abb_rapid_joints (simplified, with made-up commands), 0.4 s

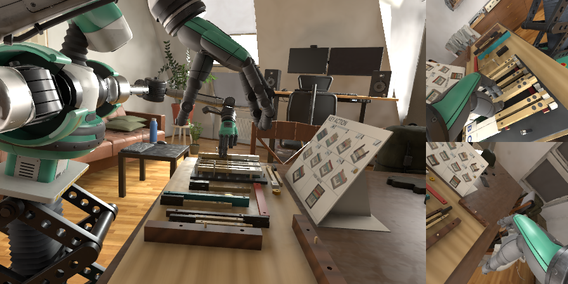R joints 119 98 -70 123 -88 88 -154, 418 -384 304, 1 0 -100, 100 -1 1, 96, tips 15 -12 123, 21 106 124, 4 106 125, -13 107 122, -28 104 102. L joints 107 57 -104 67 136 -83 -95, 549 319 78, -1 -4 -100, 15 99 -4, 8, tips 16 -35 124, 24 -58 126, 7 -59 125, -10 -43 56, -22 -42 51. Torso joints 165. Base. Camera 350 -788 352, 14 97 -20, 99 -13 5
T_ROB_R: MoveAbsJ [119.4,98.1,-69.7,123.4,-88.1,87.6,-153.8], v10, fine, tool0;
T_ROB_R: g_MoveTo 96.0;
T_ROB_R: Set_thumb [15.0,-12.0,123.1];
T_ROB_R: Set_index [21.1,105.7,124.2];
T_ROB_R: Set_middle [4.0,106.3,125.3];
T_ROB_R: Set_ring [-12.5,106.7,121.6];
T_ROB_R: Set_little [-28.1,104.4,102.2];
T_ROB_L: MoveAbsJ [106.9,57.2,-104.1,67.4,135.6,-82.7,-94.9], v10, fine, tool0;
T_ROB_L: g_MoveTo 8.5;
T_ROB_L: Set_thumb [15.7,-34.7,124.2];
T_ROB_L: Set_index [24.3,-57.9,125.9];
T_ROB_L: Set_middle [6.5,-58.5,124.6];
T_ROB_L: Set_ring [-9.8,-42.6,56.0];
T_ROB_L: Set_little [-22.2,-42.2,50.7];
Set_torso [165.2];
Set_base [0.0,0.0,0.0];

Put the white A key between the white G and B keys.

T_ROB_R: Set_thumb [14.9,-12.0,123.1];
T_ROB_L: MoveAbsJ [106.0,57.6,-104.0,67.8,135.5,-81.4,-94.7], v20, fine, tool0;
T_ROB_L: g_MoveTo 0.0;
T_ROB_L: Set_thumb [17.1,-43.5,121.5];
T_ROB_L: Set_index [23.2,-53.0,124.3];
T_ROB_L: Set_middle [6.0,-55.4,123.6];
T_ROB_L: Set_ring [-9.9,-42.8,55.8];
T_ROB_L: Set_little [-21.9,-42.2,50.6];
